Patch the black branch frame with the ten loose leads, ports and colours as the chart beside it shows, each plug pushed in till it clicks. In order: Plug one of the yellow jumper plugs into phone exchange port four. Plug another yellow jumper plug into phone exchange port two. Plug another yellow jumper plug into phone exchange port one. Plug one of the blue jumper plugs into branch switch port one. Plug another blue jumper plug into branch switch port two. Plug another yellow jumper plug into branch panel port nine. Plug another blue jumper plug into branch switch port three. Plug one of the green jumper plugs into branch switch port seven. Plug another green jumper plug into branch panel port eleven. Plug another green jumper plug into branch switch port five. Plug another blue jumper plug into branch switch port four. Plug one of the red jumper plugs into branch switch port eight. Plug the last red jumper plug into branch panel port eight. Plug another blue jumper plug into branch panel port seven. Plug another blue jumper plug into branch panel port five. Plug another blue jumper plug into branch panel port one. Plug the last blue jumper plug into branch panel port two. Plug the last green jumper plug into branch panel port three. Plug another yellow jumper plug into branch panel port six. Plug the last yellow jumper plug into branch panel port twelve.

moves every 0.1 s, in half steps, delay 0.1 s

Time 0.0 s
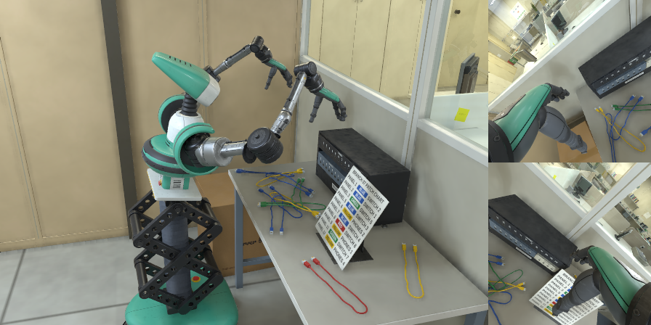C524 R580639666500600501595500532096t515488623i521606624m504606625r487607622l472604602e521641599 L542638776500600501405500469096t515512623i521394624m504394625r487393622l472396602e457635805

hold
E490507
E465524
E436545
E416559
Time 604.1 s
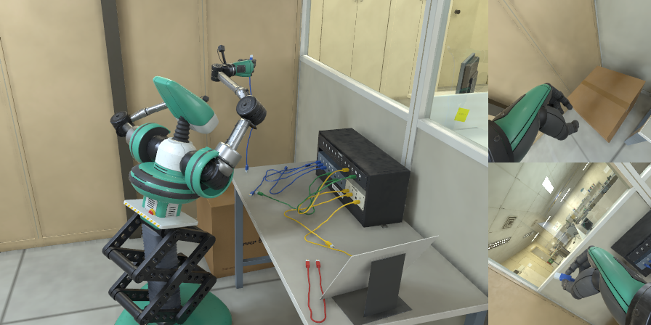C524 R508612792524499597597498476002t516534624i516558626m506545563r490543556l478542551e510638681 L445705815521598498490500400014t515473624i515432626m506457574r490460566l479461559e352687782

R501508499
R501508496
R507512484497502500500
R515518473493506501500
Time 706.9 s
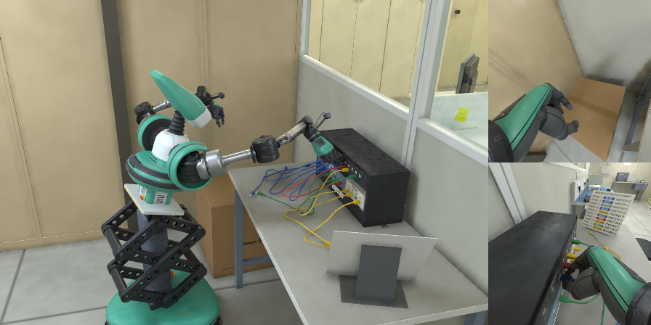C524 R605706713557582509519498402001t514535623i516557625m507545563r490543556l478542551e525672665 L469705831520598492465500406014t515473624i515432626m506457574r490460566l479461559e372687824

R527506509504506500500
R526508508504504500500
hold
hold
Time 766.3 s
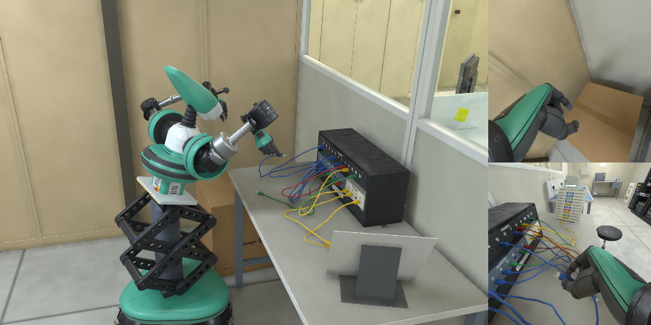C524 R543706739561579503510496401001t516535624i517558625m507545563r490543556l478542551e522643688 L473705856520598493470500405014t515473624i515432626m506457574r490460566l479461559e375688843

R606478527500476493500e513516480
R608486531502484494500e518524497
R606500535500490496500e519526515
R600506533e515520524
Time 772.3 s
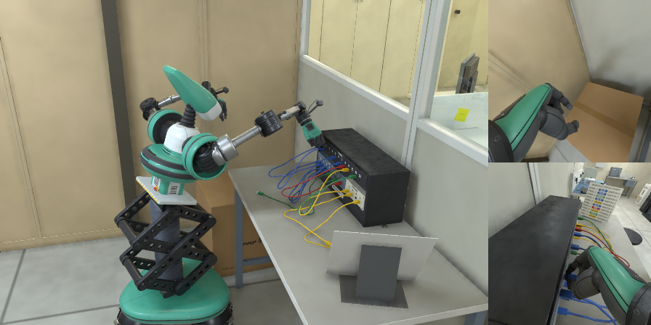C524 R596705756550586508514501401000t506540621i515561626m507545563r490543556l478542551e529659704 L472704855520598494470500405014t515473624i515432626m506457574r490460566l479461559e375687843

R520504510504502498500
R522504510504502498500
hold
hold
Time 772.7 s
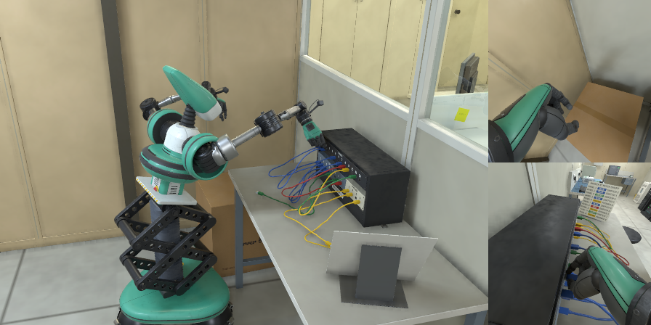C524 R597705756550586508512503401000t505540621i515561626m507545563r490543556l478542551e529660705 L472704855520598494470500405014t515473624i515432626m506457574r490460566l479461559e375687843

hold
R506506506t507512496i503482494
R496506502t500501500i500499500
R496504502t500499500i500501500
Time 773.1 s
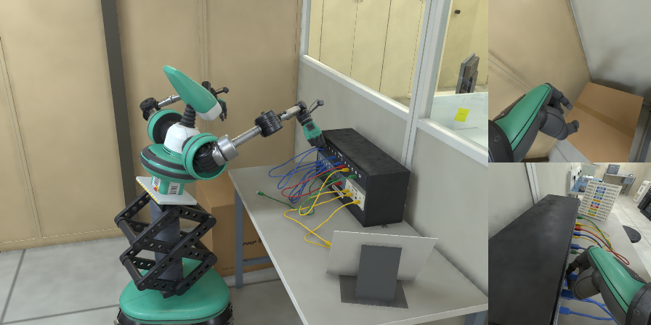C524 R597705756550586508511503401000t505540621i515562626m507545563r490543556l478542551e529659705 L473704856520598494470500405014t515473624i515432626m506457574r490460566l479461559e375687843

R498504503t500498500i500501500
R499500502500500500500t500498500i500501499
Rt500497500i500501499
Rt500497500i500502499
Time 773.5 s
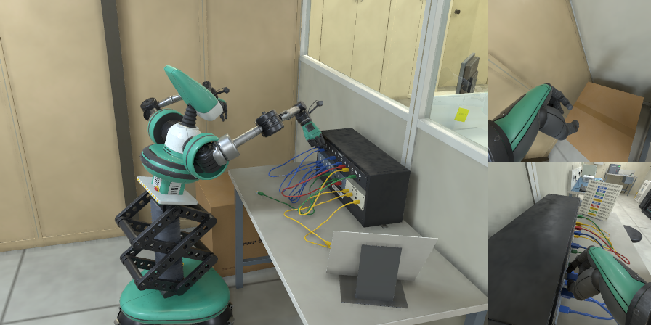C524 R596706756550586509512503401002t505538621i515565626m507545563r490543556l478542551e529659704 L473705856520598493470500405014t515473624i515432626m506457574r490460566l479461559e375687843

Rt500497500
Rt500497500
R496502500501498498500t500497500
R492502497500496496500
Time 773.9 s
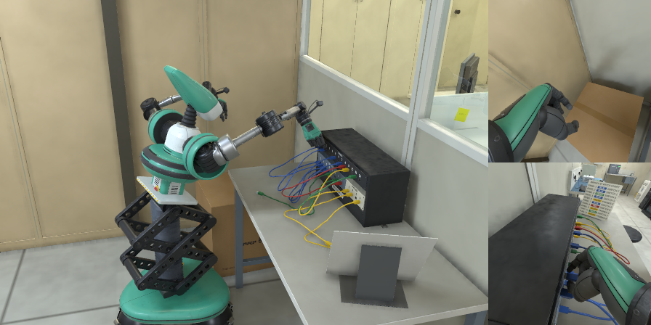C524 R596706756550586509512503401005t505536620i515567625m507545563r490543556l478542551e529659704 L473705856520598493470500405014t515473624i515432626m506457574r490460566l479461559e375687843

R484504495501492491500t499497501
R478504493500490488500t499496501
R475506491500488486500t498497501
R473506490500488486500t498497501
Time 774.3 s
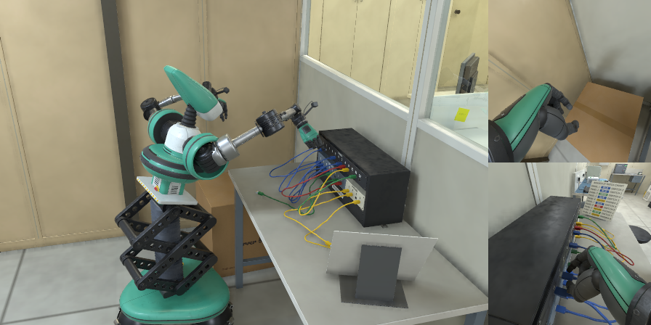C524 R592706755557581513519502402008t505533621i515567625m507545563r490543556l478542551e529656697 L473705856520598493470500405014t515473624i515432626m506457574r490460566l479461559e375687843

R478506490500488486500t503498501i500499500m500499504r500499502l500499501
R484502492499492490500t507498502i500498500m500499506r500498506l501498505e494486480
R492502495500496496500t508498502m500499504r500499505l500499504
Rt506498502m500500506r500499503l501498504
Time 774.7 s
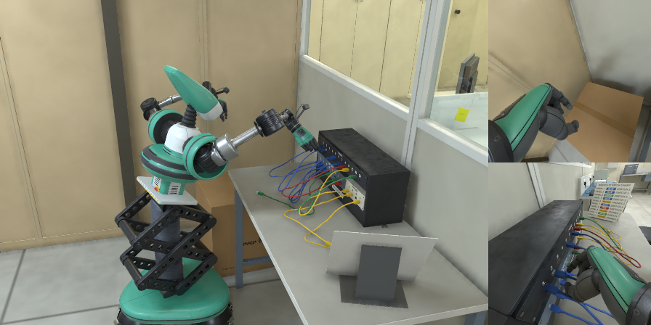C524 R589707754562577516525500403009t509531623i515566626m507544567r490541559l478540554e529654693 L473705856520598493470500405014t515473624i515432626m506457574r490460566l479461559e375687843

Rt504498501i500499500r500498504l500499504
R500498500500500500500i500498500m499500506r500499505l501499505
Rt502504501i501494500
Rt501504500
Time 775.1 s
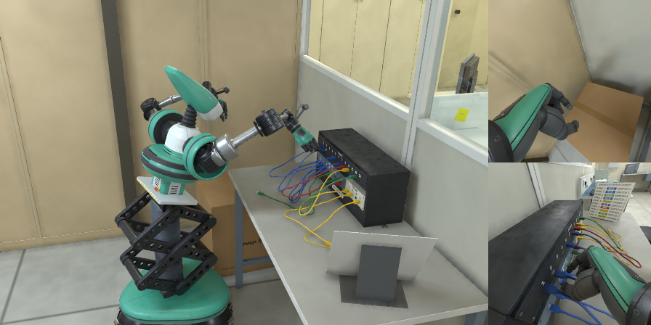C524 R589707754562577517526501403010t514529624i515565626m506543573r490540565l479539559e529653692 L473705856520598493470500405014t515473624i515432626m506457574r490460566l479461559e376688843

Rt500505500i500494500
Rt500505500i500494500
Ri500499500
Rt500504500
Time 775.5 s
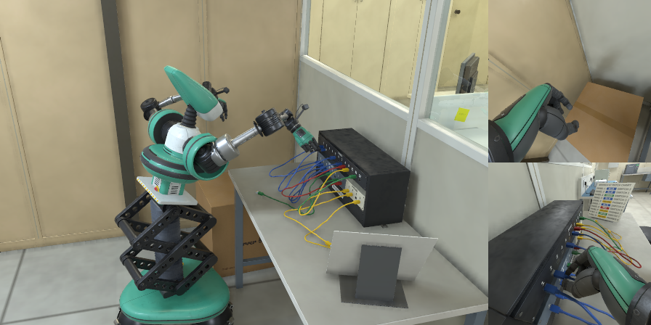C524 R589707754562577517525501403001t515535624i516559626m506543574r490540566l479539560e529653692 L473705856520598493470500405014t515473624i515432626m506457574r490460566l479461559e376688843

Rt500505500i500501499
Rt500505500
Rt500505500
Rt501507497i501490497m500500499l500500499
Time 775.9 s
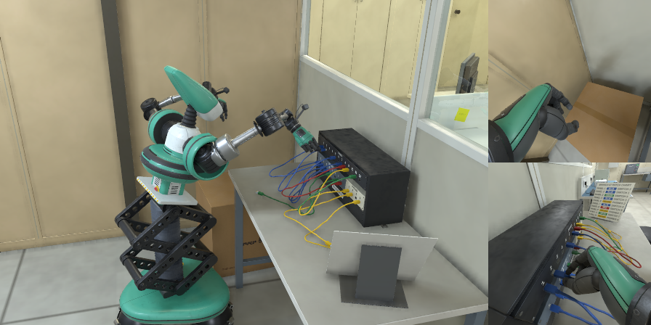C524 R589707754562577517526501403000t515540625i516560626m506543575r490540566l479539560e529653692 L473705856520598493470500405014t515473624i515432626m506457574r490460566l479461559e376688843

Rm500500497r500500498l500500498
Rt501506497i502490498r500500497l500500497
Rt500508497i501491498m500500497
Rt501510497i502491497m500500497r500500497l501501498
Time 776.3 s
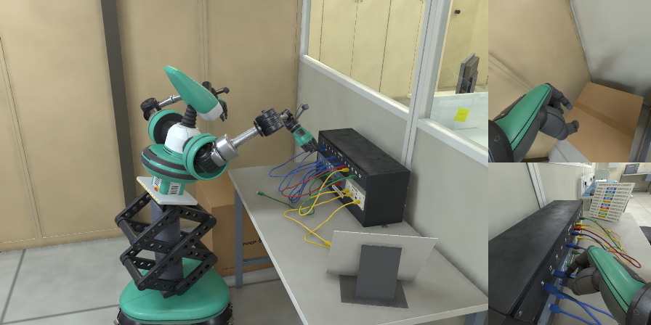C524 R589707754562577517525500403000t515540624i516556625m506544572r490540564l479539558e529653692 L473705856520598493470500405014t515473624i515432626m506457574r490460566l479461559e376688843

Rt501511496i502490496r500501498l501501498
R502500501t501513496i502489496m500500498r500501498l500501498
R508500503t501514495i502488496
R512500503t501515495i502487495
R517498504t501515494i502486494
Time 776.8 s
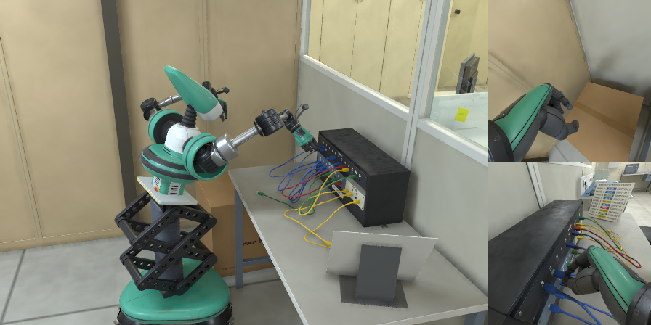C524 R589707754562577517525500403000t515540624i516556625m506544569r490541561l479540555e529653692 L473705856520598493470500405014t515473624i515432626m506457574r490460566l479461559e376688843

R520500506t502516494i503485494
R523502508t502517493i503483493m500500499
R522504507t502518493i503482493
R520502506t502519492i503481492r500500499
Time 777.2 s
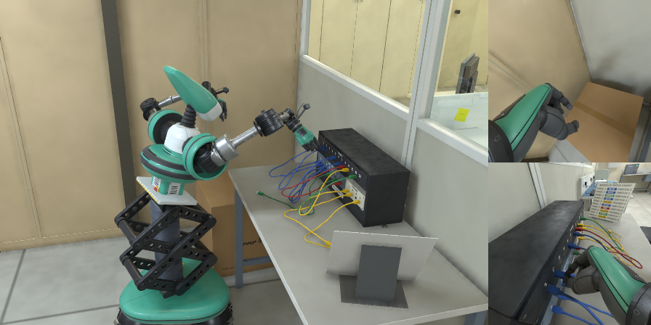C524 R591707754561577516525500403000t515542624i516556625m506544569r490541561l478540555e529654693 L473705856520598493470500405014t515473624i515432626m506457574r490460566l479461559e375688843

Rt503520491i504480491m500500499l500500499
Rt503521491i504479491
Ri502478490m500500499
Rt504522490i505477490r500501499
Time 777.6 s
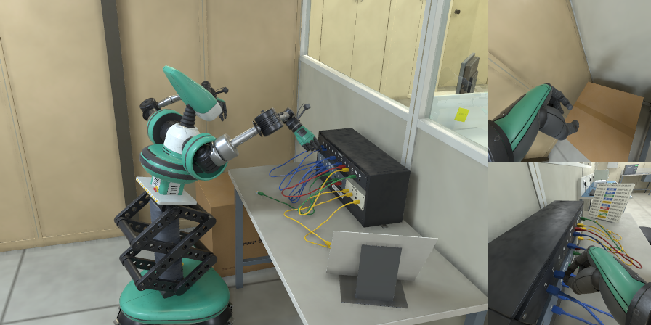C524 R591707754561577516525500403000t514543623i516555625m506544568r490541560l478540554e529654694 L472704855520598494470500405014t515473624i515432626m506457574r490460566l479461559e375688843

Rt504523489i505476488m500500499
R517504504t504521490i505478489
R506504502t502510495i502488494m500500502r500500502l501500501
R497502501t501494500i500502499l500500502
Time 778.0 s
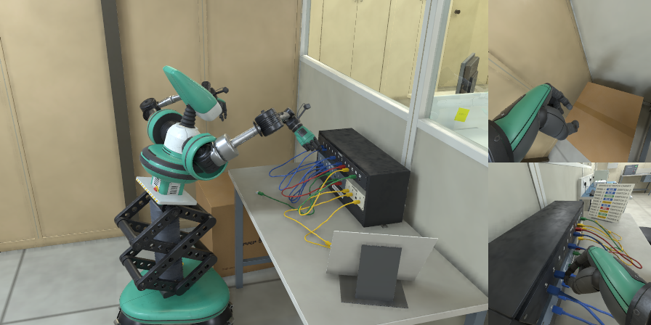C524 R591707754562577516525500403000t514543623i516555625m506544567r490542559l478540554e529654694 L472704856520598494470500405014t515473624i515432626m506457574r490460566l479461559e376688843

Rt501486501i499509501m500498505r500497504l501498503
Rt501485501i499510501m500498504r500498504l501498503
R500500500i498511501m500499503r500499505l501499503
Rt500497500i499508501m500501502r500500502
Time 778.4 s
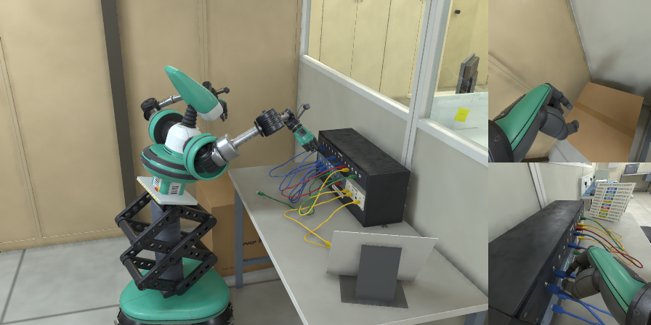C524 R591707754562577517525501403005t515532624i516561625m506542572r490540563l479538557e529654693 L473705856520598493470500405014t515473624i515432626m506457574r490460566l479461559e376688843

Ri500502500r500501502
Ri500498500m500501501l500501501
hold
Rt500499501
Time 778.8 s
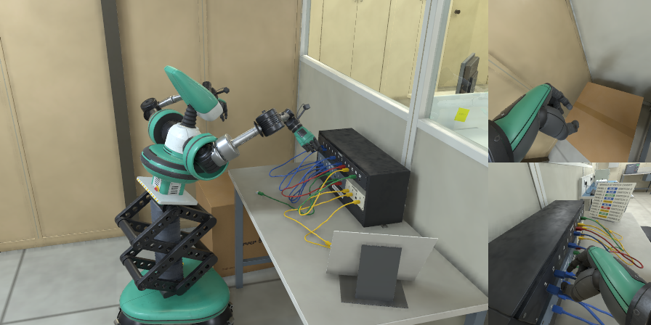C524 R591707754562577517526501403011t515529624i515567625m506543573r491540566l479539559e529654693 L473705856520598493470500405014t515473624i515432626m506457574r490460566l479461559e376688843

Rm500500501
hold
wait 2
R494494498
R488484497t501499500
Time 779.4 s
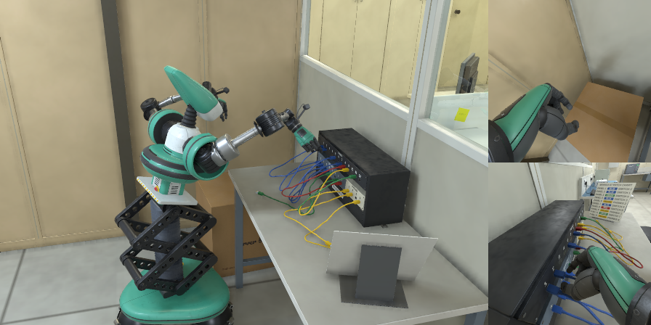C524 R590707754562577517526501403011t515529625i515565625m506543574r490541567l479539560e529654693 L473705856520598493470500405014t515473624i515432626m506457574r490460566l479461559e376688843

R477474495500496500500
R469466492500492500500t500501500
R465466492500482500500
R463472495498470499500t500498500i500502500
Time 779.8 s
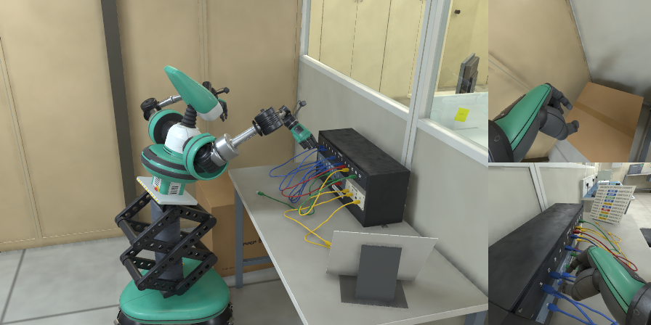C524 R585701753561577519530500404011t515528625i515565625m506543574r490541567l479539560e528651689 L473705856520598493470500405014t515473624i515432626m506457574r490460566l479461559e376688843

R464482501498456499500e500502429
R468492506500446500500e512526415
R471498505499440502500e513542409
R473498504500438500500e511552409
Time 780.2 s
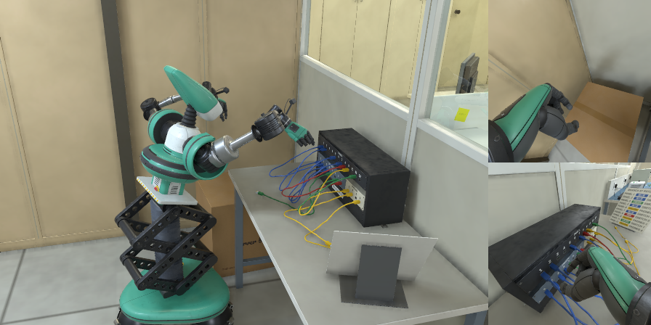C524 R578698754552577538559500419014t515526625i515567625m506543575r490541567l479539560e528651676 L473705856520598493470500405014t515473624i515432626m506457574r490460566l479461559e375687843

R472498506500438500500e502552411
R472496506500438500500
R471498508500438500500
R473496509503438499500
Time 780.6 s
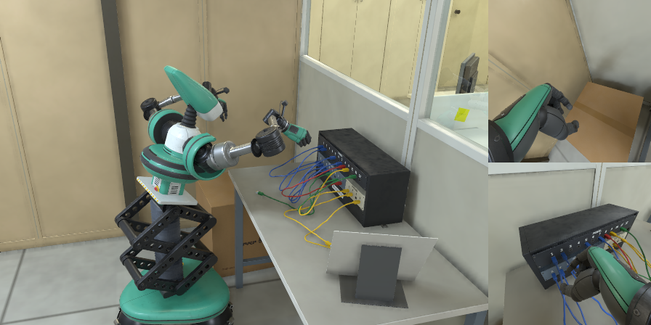C524 R572698756531577556588499453014t515526625i515567625m506543575r490541567l479539560e528661658 L473705856520598493470500405014t515473624i515432626m506457574r490460566l479461559e375688843

R477498507503444499500
R481500504500452500500
R487500506500466500500
R491500504502478501500
